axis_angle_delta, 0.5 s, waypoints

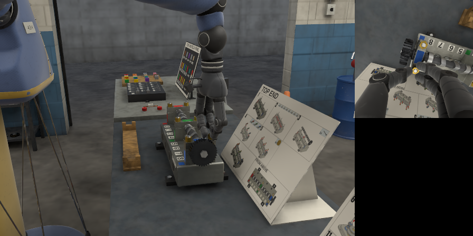R 753 -483 182, 1 0 -100, -27 96 0, 6, tips 0 -14 176, 15 15 178, -15 13 177. Base. Camera 561 -1335 513, 10 94 -31, 99 -11 -2

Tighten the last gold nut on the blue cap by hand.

position: -0.4 0.1 0.0; rotation: 0.01 0.00 -1.00 56.6; gripper: 0.0; thumb: 0.0 0.6 -0.2; index: 0.0 -0.4 -0.1; middle: 0.0 -0.2 -0.1
base: 0.0 0.0 0.0
